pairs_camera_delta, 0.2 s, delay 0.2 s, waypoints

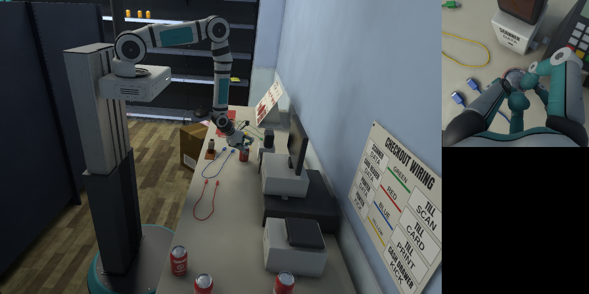R 131 10 1466, 55 59 60, -36 81 -47, 40, tips 0 26 107, 25 -8 108, 21 26 148, 16 -19 77, -31 -11 148. Base. Camera 760, 5 -88 -46

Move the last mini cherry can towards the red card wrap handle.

position x=-18 y=-41 z=+12 rotation rx=-0.1 ry=+0.4 rz=+0.5 grip=-15 thumb thumb_x=+0 thumb_y=+6 thumb_z=-16 index index_x=+0 index_y=+0 index_z=+0 middle middle_x=-9 middle_y=-10 middle_z=-4 ring ring_x=-3 ring_y=+2 ring_z=+15 little little_x=+12 little_y=+6 little_z=-4 | base forward=-1 left=+0 turn_left=+0.0
